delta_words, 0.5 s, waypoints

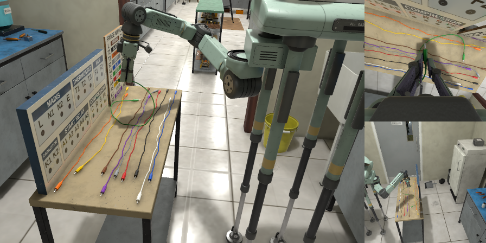R -206 421 1096, -16 99 -3, -15 0 99, 10. Base. Camera 1410, 2 49 87, 100 -4 0

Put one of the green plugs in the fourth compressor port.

R left 30 down 122 away 67 cw 14 close 10 B500500500
